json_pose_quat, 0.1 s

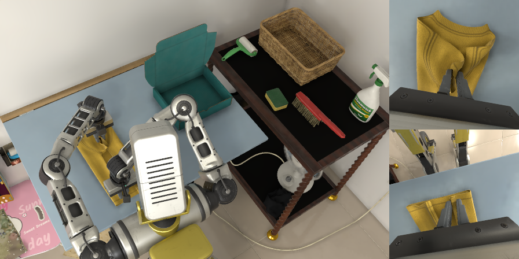R 272 36 24, 1 0 -100, -2 100 0, 13. L 531 5 34, 0 0 -100, 2 -100 0, 15. Base. Camera -394 256 1460, 45 -35 -82, -53 -85 7
{"right": {"position": [0.272, 0.036, 0.024], "rotation": [0.003, -0.009, 1.000, -0.001], "gripper": 0.013}, "left": {"position": [0.531, 0.005, 0.034], "rotation": [0.000, -1.000, -0.008, 0.001], "gripper": 0.015}, "base": [0.000, 0.000, 0.000]}

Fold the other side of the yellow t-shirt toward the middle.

{"right": {"position": [0.272, 0.031, 0.024], "gripper": 0.023}, "left": {"position": [0.532, 0.000, 0.035], "gripper": 0.025}}
